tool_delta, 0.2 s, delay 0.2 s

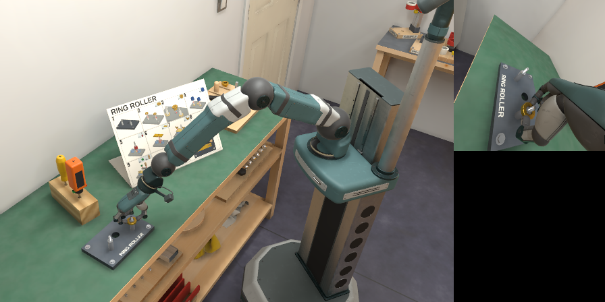R -239 1087 986, -2 100 3, -92 0 -39, 15, tips 18 26 106, 17 67 108, 6 45 63. Base. Camera 1133, 4 62 79, 100 -7 0

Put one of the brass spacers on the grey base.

R501500513499518524485t501508496i501492497m500500500
